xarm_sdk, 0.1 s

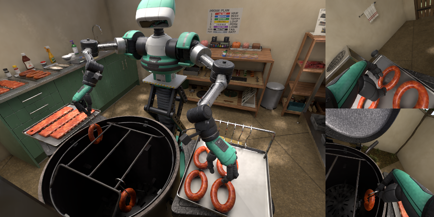R 594 -69 1129, 7 17 -98, 92 -39 0, 0, tips 9 42 124, 18 46 124, 6 45 63, -10 43 56, -22 41 51. L 579 554 1058, 5 0 -100, -21 -98 -1, 31, tips 15 -24 124, 24 -69 125, 7 -70 125, -10 -40 66, -21 -39 59. Base. Camera 947 582 1566, -70 -44 -56, -50 86 -6
right.set_servo_cartesian([593.9, -68.9, 1129.0, 180.0, -10.9, 67.0])
right.set_gripper_position(0)
right.move_thumb(9.3, 41.6, 124.1)
right.move_index(17.6, 46.5, 124.1)
right.move_middle(6.4, 44.5, 63.1)
right.move_ring(-10.1, 43.3, 55.9)
right.move_little(-21.9, 41.4, 51.2)
left.set_servo_cartesian([578.9, 553.5, 1057.9, -179.6, -2.8, -12.2])
left.set_gripper_position(272)
left.move_thumb(14.9, -23.9, 124.4)
left.move_index(23.6, -69.5, 125.2)
left.move_middle(6.7, -69.8, 125.3)
left.move_ring(-10.2, -40.3, 65.9)
left.move_little(-21.2, -38.8, 59.3)
base.move(0.0, 0.0, 0.0)

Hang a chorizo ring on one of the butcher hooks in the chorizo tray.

right.set_servo_cartesian([587.3, -68.8, 1097.3, 179.8, -11.0, 67.0])
right.move_thumb(16.3, 54.6, 120.4)
right.move_index(19.2, 36.4, 119.7)
right.move_middle(6.3, 44.6, 63.5)
right.move_ring(-10.2, 43.5, 55.6)
right.move_little(-21.7, 41.6, 51.8)
left.set_servo_cartesian([578.4, 553.5, 1057.6, -179.6, -2.8, -12.2])
left.set_gripper_position(273)
left.move_thumb(14.7, -24.1, 124.7)
left.move_middle(6.7, -69.4, 125.3)
left.move_little(-20.8, -38.8, 59.1)
